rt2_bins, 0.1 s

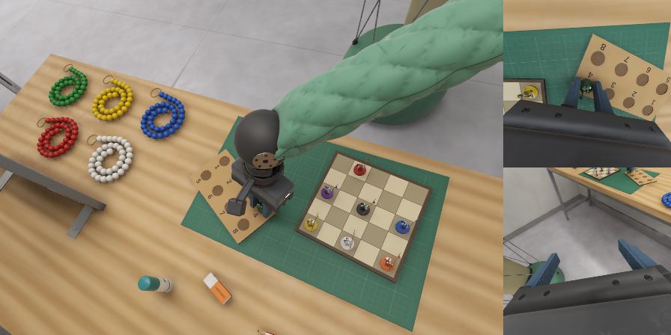R 654 -39 144, -12 85 -52, 98 20 8, 110. L 872 657 27, 23 12 -96, 47 -88 0, 24. Camera 847 858 607, 2 -45 -89, -92 34 -19

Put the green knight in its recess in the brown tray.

0 128 128 128 128 128 128 0 128 128 128 128 128 128 204
